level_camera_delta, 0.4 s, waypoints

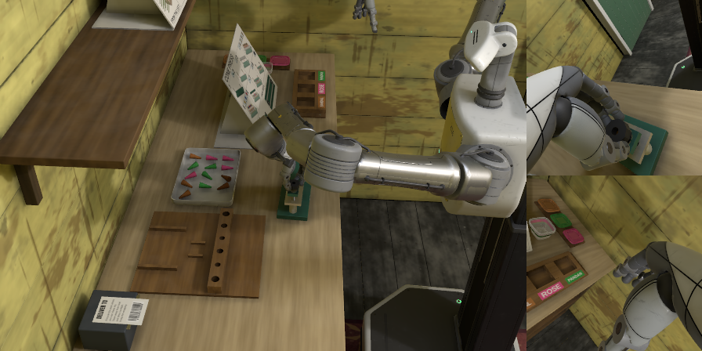R 342 857 1952, 0 100 0, -31 0 95, 104, tips 9 -10 133, 25 112 135, 7 113 135, -11 113 131. L 82 1066 1337, -1 100 0, -71 -1 -71, 26, tips 15 -30 134, 26 -72 136, 6 -72 136, -11 -44 69. Base. Camera 1189, 0 61 79, 100 0 0

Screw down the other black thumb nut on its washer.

R501500501 L500501501500610499485t501486497i499510497m500509497r500500495 B500500500
